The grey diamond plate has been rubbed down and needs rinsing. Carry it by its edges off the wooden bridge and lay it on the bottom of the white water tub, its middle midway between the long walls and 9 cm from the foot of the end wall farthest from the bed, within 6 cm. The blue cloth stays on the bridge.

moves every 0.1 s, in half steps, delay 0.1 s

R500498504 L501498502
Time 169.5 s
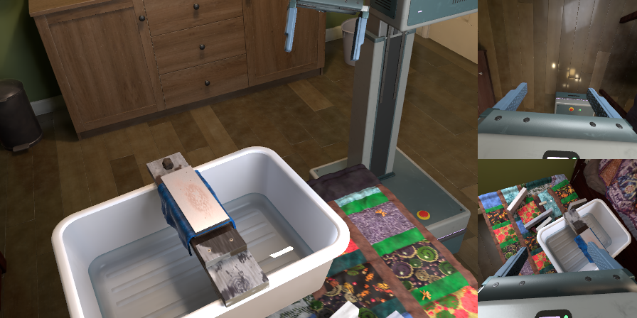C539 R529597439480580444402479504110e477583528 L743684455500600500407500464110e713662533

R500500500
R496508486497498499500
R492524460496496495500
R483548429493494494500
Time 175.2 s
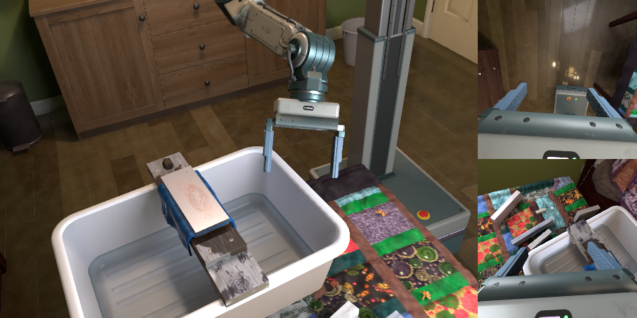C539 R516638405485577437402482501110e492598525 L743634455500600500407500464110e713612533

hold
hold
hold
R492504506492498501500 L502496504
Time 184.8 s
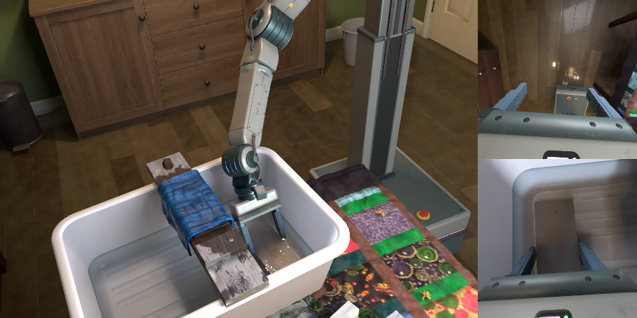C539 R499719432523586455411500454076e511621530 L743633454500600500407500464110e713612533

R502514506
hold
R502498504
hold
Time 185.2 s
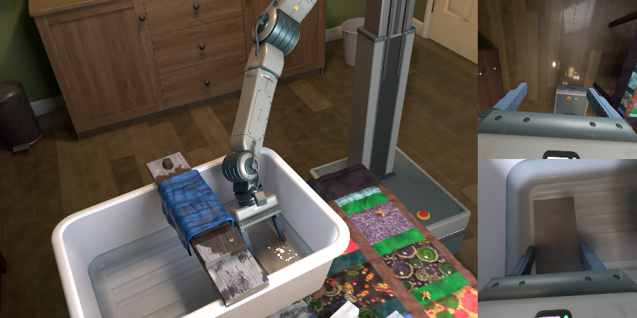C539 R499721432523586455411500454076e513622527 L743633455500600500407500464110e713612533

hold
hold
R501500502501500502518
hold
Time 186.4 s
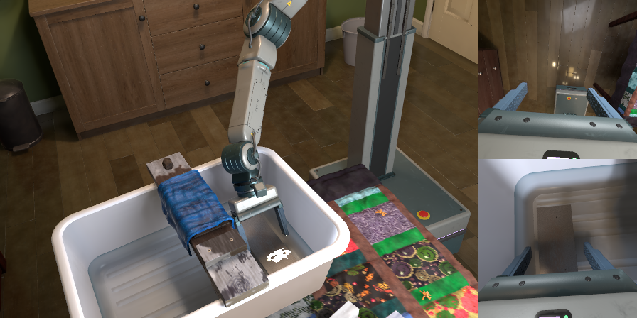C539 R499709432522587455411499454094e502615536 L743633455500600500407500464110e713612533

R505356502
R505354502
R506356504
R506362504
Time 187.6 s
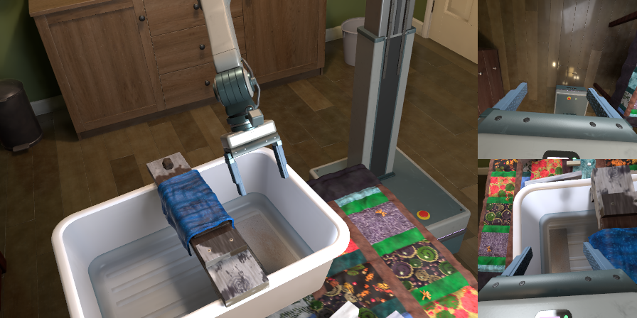C539 R500667432523587456411500454094e478575536 L743633455500600500407500464110e713612533

hold
hold
R500496504
hold
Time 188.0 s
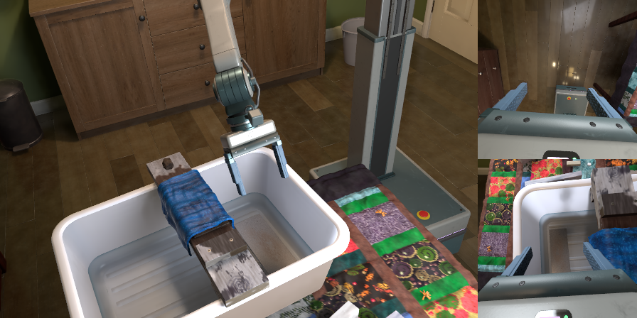C539 R500667432523587456411500454094e478575536 L743633455500600500407500464110e713612533

hold
hold
hold
hold
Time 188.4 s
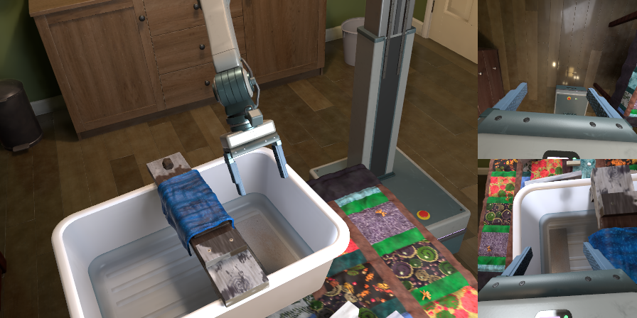C539 R499667432523587456411500454094e478575536 L743633455500600500407500464110e713612533

hold
hold
hold
hold
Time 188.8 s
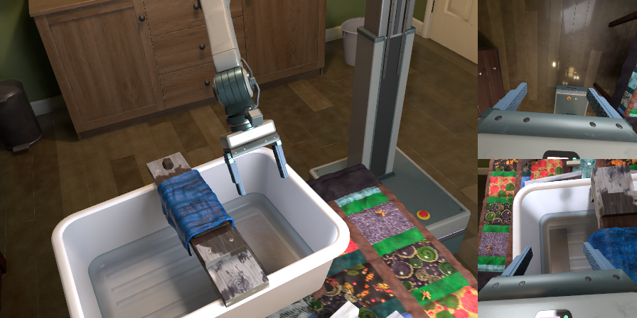C539 R499667432523587456411500454094e478575536 L743633455500600500407500464110e713612533

hold
hold
hold
hold
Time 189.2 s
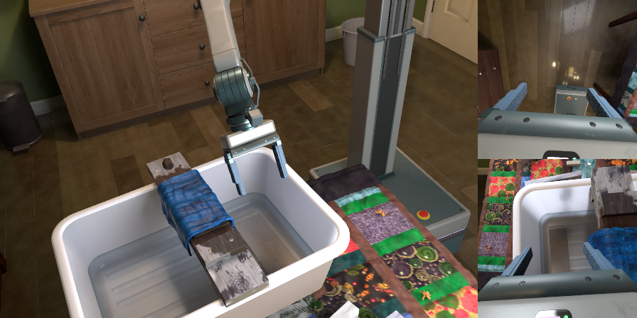C539 R499667432523587456411500454094e478575536 L743633455500600500407500464110e713612533

hold
hold
hold
hold
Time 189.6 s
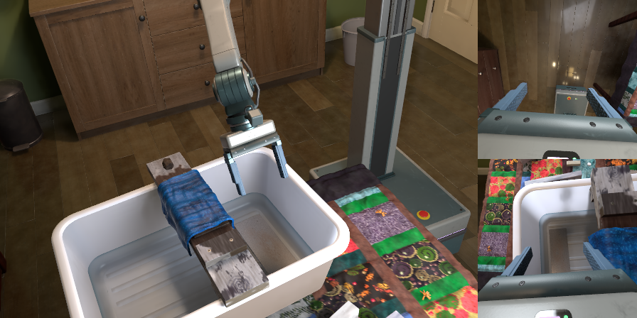C539 R499667432523587456411500454094e478575536 L743633455500600500407500464110e713612533

done
